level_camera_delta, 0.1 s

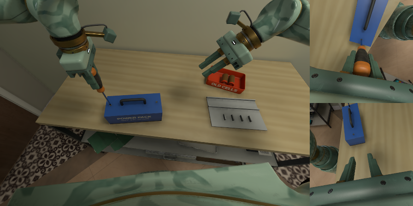R 177 293 329, -65 76 -6, -9 0 100, 30. L -190 286 266, -2 100 0, 13 0 -99, 29. Base. Camera 521, 0 84 54, 100 0 0

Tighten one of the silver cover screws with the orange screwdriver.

R500500501 L500504500500542498471
